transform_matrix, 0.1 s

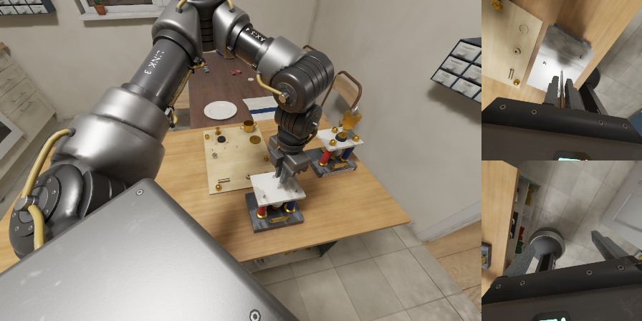R 527 -352 265, 0 0 -100, 0 -100 0, 110. L 436 175 206, 0 0 -100, -38 -92 0, 14. Base. Head 41 48. Camera 110 51 637, 51 44 -74, 65 -76 0
right matrix: 1.000 0.000 -0.001 0.527 0.000 -1.000 0.000 -0.352 -0.001 0.000 -1.000 0.265; gripper: 0.110
left matrix: 0.924 -0.383 -0.002 0.436 -0.383 -0.924 0.000 0.175 -0.002 0.001 -1.000 0.206; gripper: 0.014
base: 0.000 0.000 0.000
head: 0.711 0.834

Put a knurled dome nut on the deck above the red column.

left matrix: 0.924 -0.383 -0.002 0.435 -0.383 -0.924 -0.001 0.175 -0.002 0.002 -1.000 0.220; gripper: 0.021
